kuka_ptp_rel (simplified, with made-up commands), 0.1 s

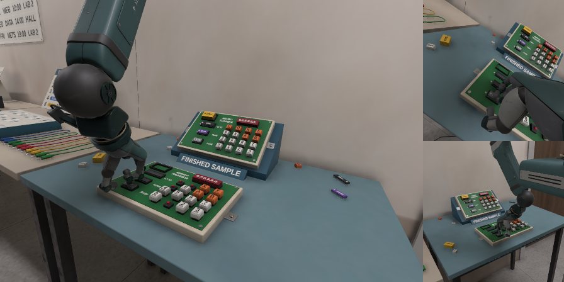R joints -21 77 135 -64 22, 310 124 31, -14 19 -97, 99 6 -13, 14, tips 17 26 106, 17 67 110, 6 44 74. Torso joints 842. Base. Camera 63 -249 272, 82 50 -29, 53 -85 5

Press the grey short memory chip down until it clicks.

PTP_REL {A1 0.42, A2 -0.95, A3 0.72, A4 0.21, A5 -0.38}
GRIP(21.4)
